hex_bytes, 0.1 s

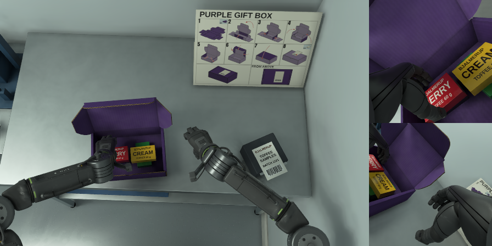R 32 1158 346, -10 99 12, -44 -15 88, 55, tips 13 6 104, 18 73 105, 3 74 105, -10 73 102, -23 75 92. L -234 1248 350, 0 100 0, 9 0 -100, 56, tips 13 -5 105, 17 -75 106, 4 -73 106, -10 -73 102, -23 -73 91. Base. Camera 2160, 0 94 34, 100 -1 0

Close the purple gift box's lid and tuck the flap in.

7AA8CB7E77A18BB7A56E87F479080080083880080081C8008008008008008008007B680B70881D83C8375F8800800800800800800800800800800800800800800800800800800
